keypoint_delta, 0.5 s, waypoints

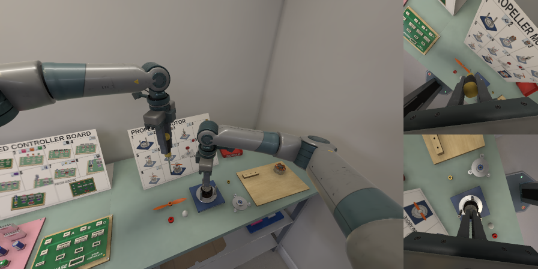R 22 565 447, 0 100 0, -16 0 -99, 7. L -132 380 459, 0 100 0, 27 0 96, 29. Base. Camera 667, 0 57 82, 100 0 0

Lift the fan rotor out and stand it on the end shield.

R519419496498500492501500506 L500500500497499490502499509 B500500500
